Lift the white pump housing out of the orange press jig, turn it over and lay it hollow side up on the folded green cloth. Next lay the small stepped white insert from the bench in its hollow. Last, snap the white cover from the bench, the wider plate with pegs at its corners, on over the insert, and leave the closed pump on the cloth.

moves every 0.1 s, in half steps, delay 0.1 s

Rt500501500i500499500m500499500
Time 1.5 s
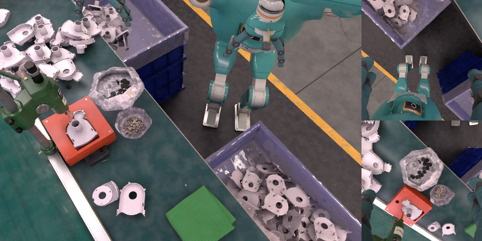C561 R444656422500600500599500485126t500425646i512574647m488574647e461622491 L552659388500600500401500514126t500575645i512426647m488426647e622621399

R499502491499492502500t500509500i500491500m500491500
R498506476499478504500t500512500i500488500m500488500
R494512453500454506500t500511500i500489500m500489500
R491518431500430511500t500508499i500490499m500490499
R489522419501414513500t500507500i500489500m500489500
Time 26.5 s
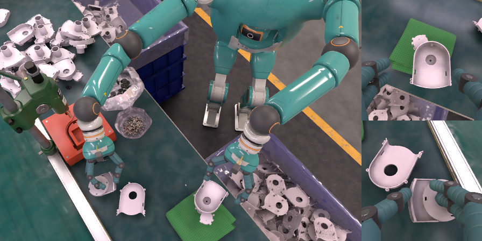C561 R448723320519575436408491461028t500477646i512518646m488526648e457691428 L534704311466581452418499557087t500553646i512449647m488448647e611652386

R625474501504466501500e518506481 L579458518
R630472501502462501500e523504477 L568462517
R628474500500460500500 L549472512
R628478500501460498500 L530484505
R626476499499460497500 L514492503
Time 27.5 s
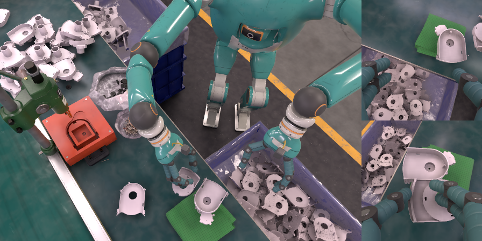C561 R510709321554575461450491414028t500477646i512518646m488526648e472690414 L556693315466582453418499557087t500553646i512449647m488448647e635639387

R500500500500500500500
hold
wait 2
R514502492498500499500
R529506485496502499500
R546508479494504500500
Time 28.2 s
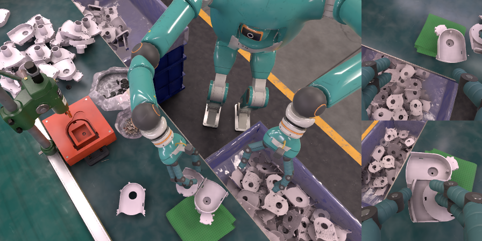C561 R512709320555574461451491413028t500477646i512518646m488526648e473690413 L555693315466582453418499557087t500553646i512449647m488448647e635639387

R556508474494506500500
R555512473494506498500
R547518477494506498500
R528524487
R510526495
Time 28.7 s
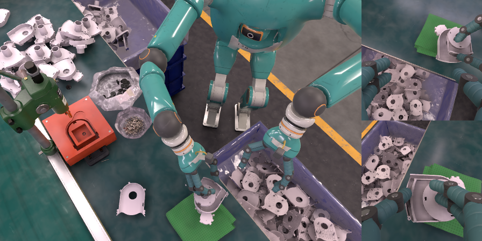C561 R526712313554571455447487416028t500477646i512518646m488526648e479693410 L555693315466582453418499557087t500553646i512449647m488448647e635639387

R503526499498500499500
R500520500
R498512499
R498508499
R499506497
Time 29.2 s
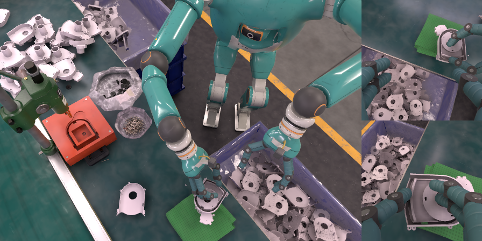C561 R527718313553570453446486417028t500477646i512518646m488526648e480696410 L555693315466582453418499557087t500553646i512449647m488448647e635639387

R499504497
hold
hold
Rt500502500m500496499
R498498499t500501500m500499500
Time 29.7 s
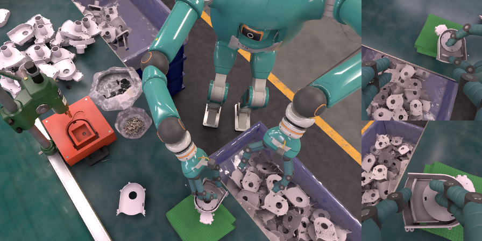C561 R527719312554570453446486417028t500477646i512518646m488526648e480696410 L555693315466582453418499557087t500553646i512449647m488448647e635639387

Rt500499500i500502500m500502500
Rt500497500i500503500m500503500
Rt500496500i500505500m500504500
Rt500493499i500509500m500505499
Rm500501499
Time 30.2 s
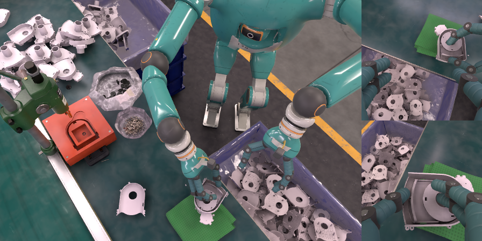C561 R526718312554570453446486417035t500474646i512522646m488530648e480696410 L555693315466582453418499557087t500553646i512449647m488448647e635639387

R500498500t500497499
R500480500m500498499
R500462500
R500454500e505480491
R502458501
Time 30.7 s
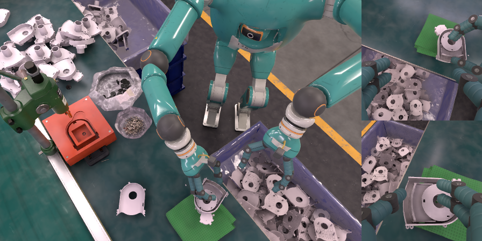C561 R526713312553570453446486417042t500470645i512528646m488529647e480694410 L555693315466582453418499557087t500553646i512449647m488448647e635639387

R502474501
hold
hold
hold
R481506499504508501500t500491500i500509500m500509500
R458512497509520503500t500483500i500518500m500517500
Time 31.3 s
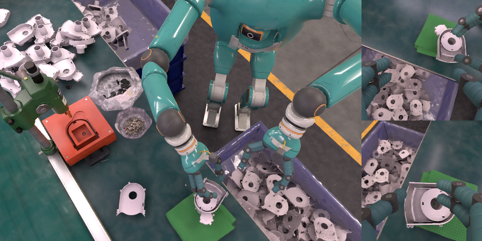C561 R526708312553570453446486417042t500470645i512529646m488529646e480691409 L555693315466582453418499557087t500553646i512449647m488448647e635639387

R426520498514536503500t500478500i500522500m500522500
R401524498518548504500
R386528497518554504500
R381528495513554505500i500504500
R381526495509552503500
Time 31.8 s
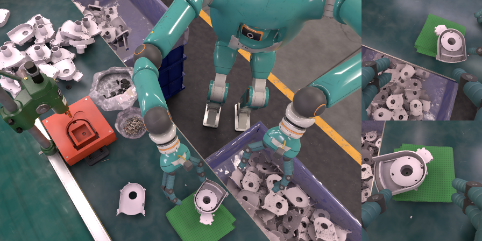C561 R504714311533578448421493440086t500448645i512550646m488551647e474690413 L555693315466582453418499557087t500553646i512449647m488448647e635639387

R381524493508550503500e486498510
R383524493506548502500
R392522492503544503500
R415516494501534503500
R448510496501520503500
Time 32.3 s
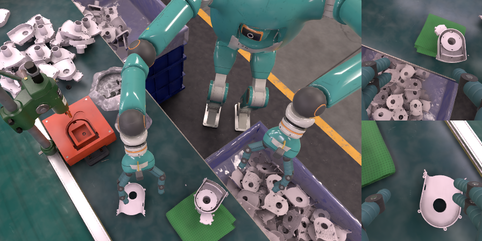C561 R472721309505583444402494481088t500447645i512552647m488552646e469688415 L555693315466582453418499557087t500553646i512449647m488448647e635639387

R473504499499510502500
hold
hold
hold
R503514491
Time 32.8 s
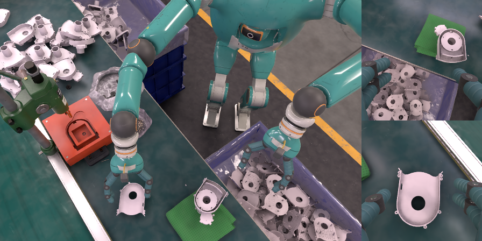C561 R464722309499582443401493491088t500447645i512552647m488552646e469688415 L555693315466582453418499557087t500553646i512449647m488448647e635639387

R505526481
R506532477
R504532478
R503530480
R500520483
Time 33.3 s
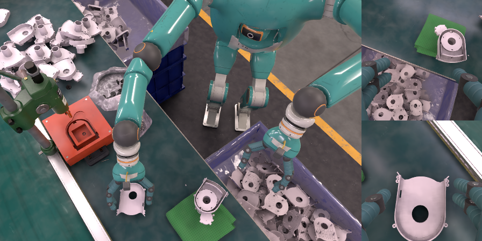C561 R465729305499583444401493491088t500447645i512552647m488552646e475688411 L555693315466582453418499557087t500553646i512449647m488448647e635639387

R499510491
hold
hold
hold
Rt500507500i500496500m500495500
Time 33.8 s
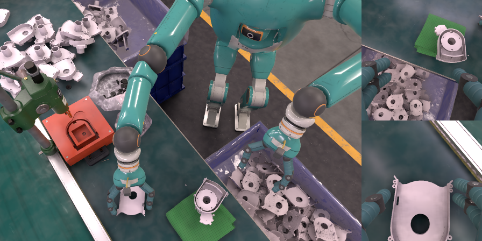C561 R465732302499582443401493491088t500447645i512552647m488552646e478688409 L555693315466582453418499557087t500553646i512449647m488448647e635639387

Rt500508500i500490500m500490500
Rt500506500i500490500m500495500
Rt500502500i500495500m500495500
Ri500497500m500496500
hold
Rt500502500m500499500
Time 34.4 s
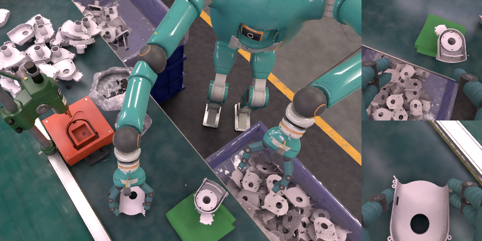C561 R465732302499582443401492491074t500453645i512543647m488544646e478688409 L555693315466582453418499557087t500553646i512449647m488448647e635639387

Rt500502500i500498500m500498500
Rt500507500i500494500m500494500
Rt500512499i500490499m500490499
R500498500t500513499i500490499m500489499 L499500502
R500482500t500514499i500488499m500488499 L500500511505502504500
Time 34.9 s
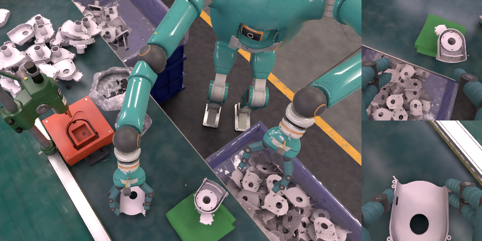C561 R465732302499582443401492491069t500455645i512540647m488542646e478688409 L555693315466582453418499557087t500553646i512449647m488448647e635639387

R504462501500498500500t500512499i500490499 L501498522512502509500
R516442510491488501500t500509499i500493499m500492499 L499498538520504516500
R529430519482476502500t500505500i500496500m500495500 L496496552528506521500
R541436532475466504500t500503500i500498500m500496500 L496496556535506521500
R553446541468458505500t500502500m500497500e434542570 L495494556535506521500
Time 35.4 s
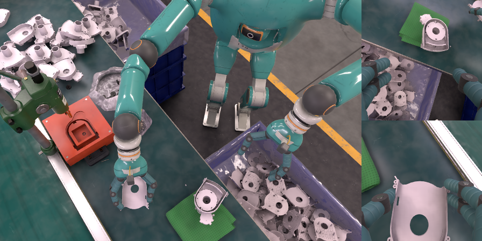C561 R470718305506577436403490479066t500456645i512539647m488541646e471687414 L554692325454583469421478558087t500553646i512449647m488448647e641641387

R561454550461456507500t500501500i500499500m500498500 L491494552535506521500
R570448560453452511500t500501500i500500499 L488492555541508521500
R579446574448450513500t500501500i500501500 L486490557547510522500
R583448582444452513500t500501500m500498500 L482486555549510522500
R582452583441458515500t500502500 L479486552548510520500
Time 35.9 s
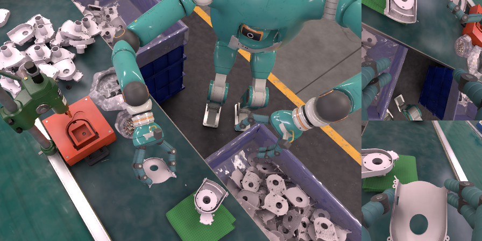C561 R489703321531548418421465450068t500455645i512539646m488541647e454697435 L551690341436577504433442547087t500553646i512448647m488448647e647648385

R579456587441464515500t500504500i500497500m500497500 L475484546549510518500
R578460588441468515500t500506500i500496500m500495500 L472482543550512516500
R577464592441474515500e490540569 L469482538550514514500e450534490
R576466594442478513500e499548561 L467480533551514512500e440532491
R574468595445482512500t500505500 L466480528547514511500
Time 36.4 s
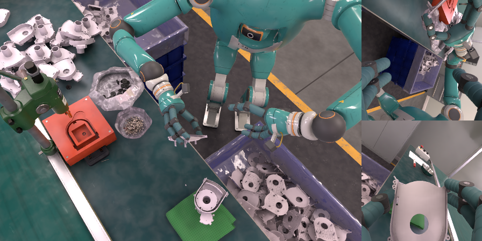C561 R511691346552508415443429459068t500455645i512539647m488541647e447707457 L543684354428555543448417519087t500553646i512448647m488448647e639658381

R572470595445486512500t500504500 L471484521540512508500
R574472595447488510500i500497500m500496500 L478488513528510506500
R566476588452492508500t500503500m500497500 L486492508516506504500
R547484564464496504500i500498500
R530490541478496502500 L499500502
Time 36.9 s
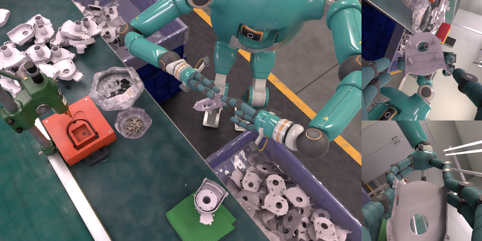C561 R529682371561474425454412493068t500455646i512539647m488541647e452723470 L537680359430536562454411500087t500553646i512448647m488448647e624665381

R513496517490498503500t500504500 L500500500500500500500
hold
hold
hold
hold
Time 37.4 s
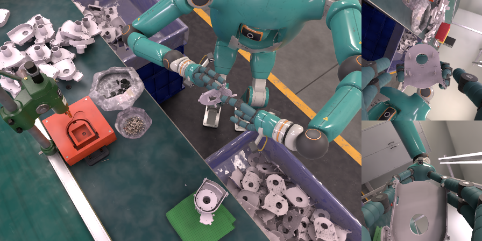C561 R532681375562470428455411499068t500455646i512539647m488541647e454726472 L537680359430536562454411500087t500553646i512448647m488448647e624665381

L488506509503502499500
L475512521503504499500
L464516529502504501500
L463516531502504501500
L468516529
